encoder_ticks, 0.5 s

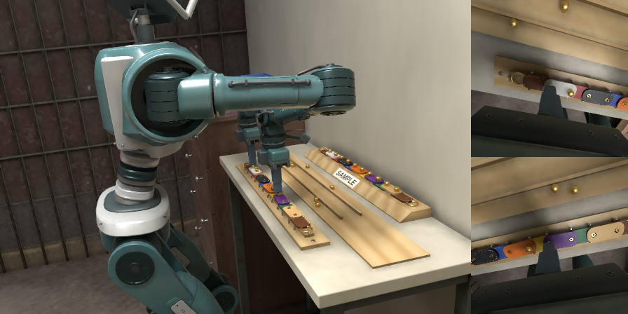R joints 88 15 -109 114 -101 74 101, 317 -6 852, 2 0 -100, 0 -100 0, 0. L joints 85 68 -109 131 -108 73 66, 320 256 852, 3 -1 -100, 1 -100 1, 0. Torso joints 391. Base. Camera -9 -1038 1283, 20 94 -29, 97 -23 -9
3047,2214,809,3345,900,2886,3201,0,3013,2826,810,3535,816,2874,2796,0,391,0,0,2048

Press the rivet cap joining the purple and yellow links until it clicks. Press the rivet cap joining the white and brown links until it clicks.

3057,2226,822,3342,925,2895,3180,22,3026,2841,824,3525,850,2888,2762,22,389,0,0,2048
